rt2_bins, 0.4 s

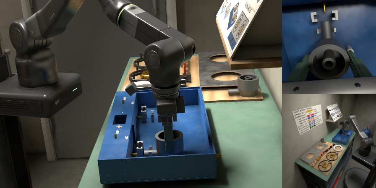R 674 -349 886, 1 0 -100, -31 95 0, 72. Base. Camera 1037 -1394 1416, -36 87 -34, 93 35 -8

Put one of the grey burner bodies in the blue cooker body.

0 128 128 130 128 128 128 65 128 128 128
